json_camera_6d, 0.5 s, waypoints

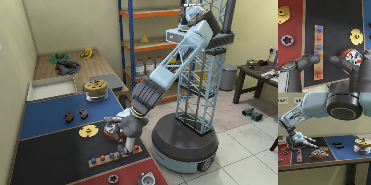R -84 208 798, -43 74 51, -32 -66 68, 24, tips 0 -25 158, 30 123 158, 0 22 160, -30 123 159. Camera 616, -2 -88 -47
{"arm": {"position": [-0.084, 0.208, 0.798], "rotation": [-0.846, -0.128, -0.518, -0.320, -0.655, 0.684], "gripper": 0.024, "thumb": [0.000, -0.025, 0.158], "index": [0.030, 0.123, 0.158], "middle": [0.000, 0.022, 0.160], "ring": [-0.030, 0.123, 0.159]}}

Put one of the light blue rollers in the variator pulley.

{"arm": {"position": [-0.080, 0.235, 0.785], "rotation": [-0.763, -0.141, -0.631, -0.393, -0.673, 0.626], "gripper": 0.024, "thumb": [0.000, -0.025, 0.158], "index": [0.030, 0.125, 0.156], "middle": [0.000, 0.023, 0.160], "ring": [-0.030, 0.125, 0.156]}}
